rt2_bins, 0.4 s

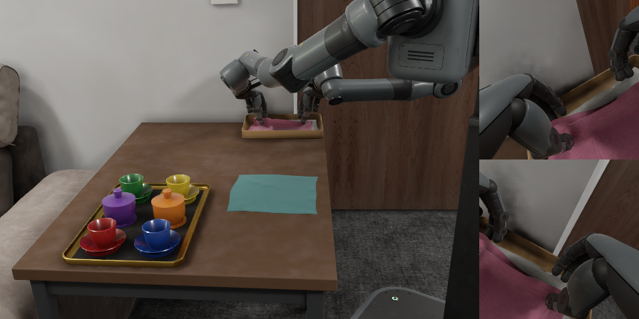R 514 -159 37, 26 8 -96, 56 -82 8, 26, tips 16 25 123, 25 68 124, 6 68 125, -13 41 66. L 632 -87 35, -18 -19 -96, -45 89 -9, 28, tips 17 -24 124, 26 -69 125, 6 -69 125, -13 -41 66. Base. Camera -338 1290 584, 57 -73 -38, -80 -60 -4

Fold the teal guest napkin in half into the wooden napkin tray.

0 129 127 134 122 124 128 184 128 128 128 128 128 128 128 128 128 128 128 128 128 127 134 122 125 128 182 128 128 128 128 128 128 128 128 128 128 128 128 128 128 128
